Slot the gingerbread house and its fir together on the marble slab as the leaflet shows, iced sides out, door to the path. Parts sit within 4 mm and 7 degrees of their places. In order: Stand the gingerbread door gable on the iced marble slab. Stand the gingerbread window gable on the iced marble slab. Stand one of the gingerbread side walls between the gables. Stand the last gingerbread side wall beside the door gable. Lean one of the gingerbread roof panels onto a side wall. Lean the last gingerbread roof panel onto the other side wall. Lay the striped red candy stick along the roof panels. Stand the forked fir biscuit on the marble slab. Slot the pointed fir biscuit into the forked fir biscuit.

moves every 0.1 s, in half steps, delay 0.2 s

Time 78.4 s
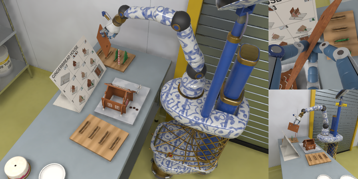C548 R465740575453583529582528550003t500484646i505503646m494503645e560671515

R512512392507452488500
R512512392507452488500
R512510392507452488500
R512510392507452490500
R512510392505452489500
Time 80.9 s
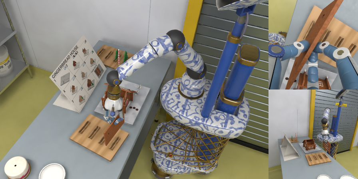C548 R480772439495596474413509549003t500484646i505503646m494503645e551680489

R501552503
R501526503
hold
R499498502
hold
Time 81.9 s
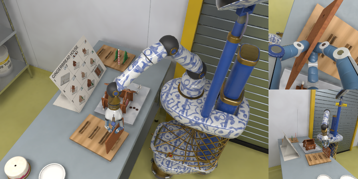C548 R480787438496596473412510547003t500484646i505503646m494503645e545685487

R498510504499502502500
R498510504499502502500
R499510502
R500510500
R500510500
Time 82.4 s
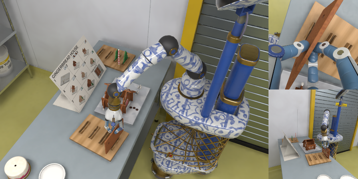C548 R479790439494596473413508548003t500484646i505503646m494503645e544686487

R499510502
R502510501
R502512501
R500510500
R500508500
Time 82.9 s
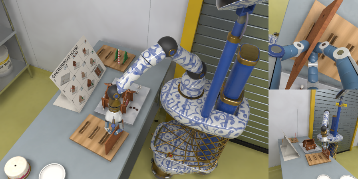C548 R479793439494596473413508548003t500484646i505503646m494503645e543687486

R500506500
R500498500
hold
hold
hold
hold
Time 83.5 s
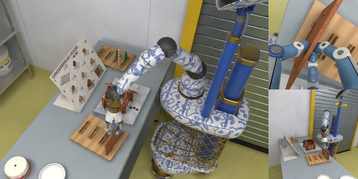C548 R479794439494596473413508548004t500483646i506503646m494503645e543687486

hold
Ri489494494
Rt500503498i495497497m505497497
Rt500499500i500500499m499500500
Ri501501500
Rt500499500i502501500m499501500
Rt500498500i502501500m498501500
Rt500497500i503501500m497502500
Rt500493500i510506500m490506500
Ri510507501m490506501
Rt500497501i509506501m491506501
Rt500501501
Rt500503500
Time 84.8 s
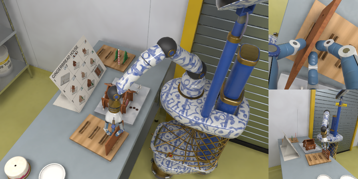C548 R479794439494596473413508548021t500476646i514508646m486508646e543687486

Rt500503500
hold
hold
R502498501
R502484501
R500466500
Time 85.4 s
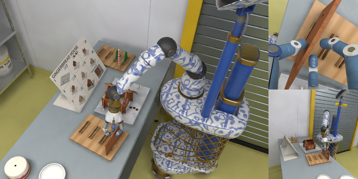C548 R479794439494596473413508548028t500478647i519511647m481511647e543687486

R500448500
R500442500
R500450500
R500466500
R499482502
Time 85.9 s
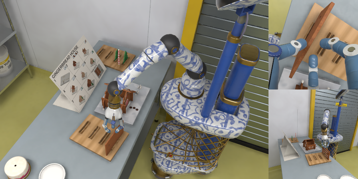C548 R479784439494596473413508548028t500478647i519511647m481511647e546684487

hold
R500498500
hold
hold
B499502500
B498506500
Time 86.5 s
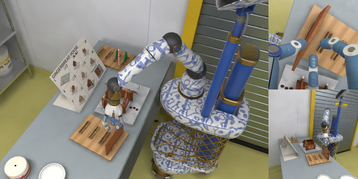C548 R479780439494596473413508549028t500478647i519511647m481511647e548682488

B496510500
B494514500
B492518500
B491521500
B490525500
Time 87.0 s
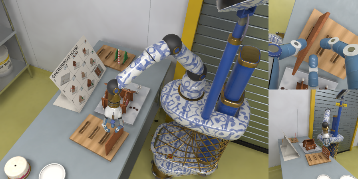C548 R479780435494596473413508548028t500478647i519511647m481511647e548682484

B489528500
B487532500
B486534500
B485536500
B484538500
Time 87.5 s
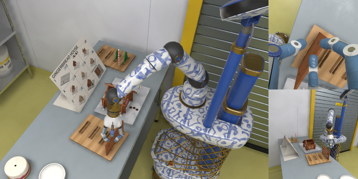C548 R479780420494596473413508548028t500478647i519511647m481511647e548682469

B484540500
B483541500
B483541500
B483541500
B483541500
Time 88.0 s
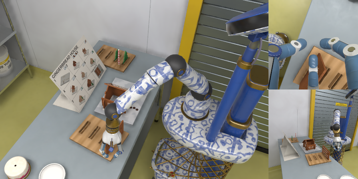C548 R479780398494596473413508548028t500478647i519511647m481511647e547682447

B483540500
B484539500
B485538500
B486536500
B486533500
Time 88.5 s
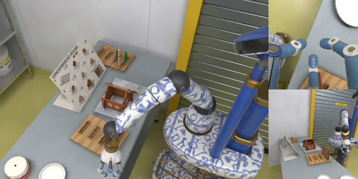C548 R479780375494596473413508548028t500478647i519511647m481511647e547682424

B487530500
B489527500
B490524500
B492520500
B493516500
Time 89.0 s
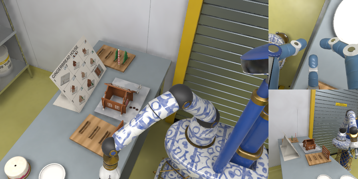C548 R478780357494596473413508548028t500478647i519511647m481511647e547682406

B495512500
B496509500
hold
hold
hold
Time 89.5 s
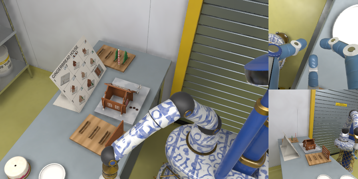C548 R478780348494596473413508548028t500478647i519511647m481511647e547682397

hold
hold
hold
R495502515507512494500t500499500i501501500m499500500
R492508534514526487500t500493500i506503500m494503500
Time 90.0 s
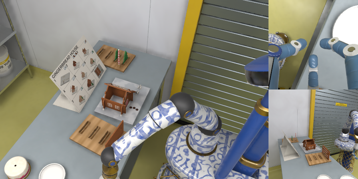C548 R478780348494596473413508548028t500478647i519511647m481511647e547682397

R487514555521540481500t500492500i507504500m493504500
R481516570529552478500t500493500
R478518580536560478500
R477520584541564481500
R477520588544566484500
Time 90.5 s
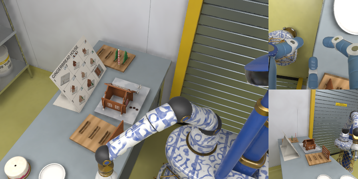C548 R476782359501599488431509571041t500471647i525514647m475514647e544686393

R477522588547566488500
R477522588549566493500
R476524590551564498500
R476524590553562503500
R478526591556558507500
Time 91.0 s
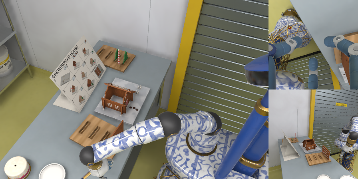C548 R470787383517596522483481597044t500470647i526515647m474515647e535700386

R482530586552552510500
R488532578545544511500
R496528559531528509500
R500522539519514506500
R503512519510506502500
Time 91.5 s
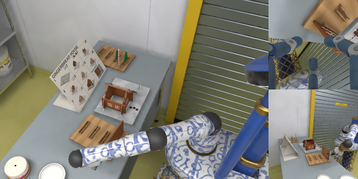C548 R466794406530581551532442575044t500470647i526515647m474515647e524720383

hold
R500500500
hold
R502502501t500503500i497498500m502499500
R506512511t500505500i495497500m504498500
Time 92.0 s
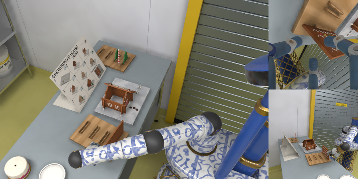C548 R466797412532577556538436567044t500470647i526515647m474515647e523724383

R513522521t500505500m504498500
R516530529t500505500i496498500m504498500
R516534529t500501499i498499499m502499499
R514532523t500505498i493496497m506496497
R510524517t500501500i499499500m501500500
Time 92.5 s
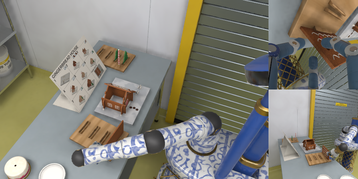C548 R468802416532577556538436567033t500476647i521512647m478513647e524723383

R507514509t500504499i495497498m505497499
Rt500507498i492495497m508495497
Rt500499501i502501501m500500501
Rt500499502i502501502m499501502
Rt500500502i500501503m499501503
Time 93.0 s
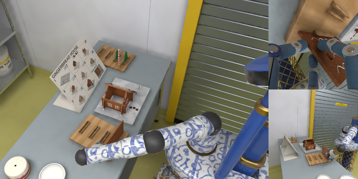C548 R470807419532577555538436567018t500482644i514508644m485509644e524723382

Rt500504501i498499501m502499501
Rt500505500i496498500m504498500
Rt500505500i495497500m505497500
Rt500501500
R499498502502500501500i496497500m504497500
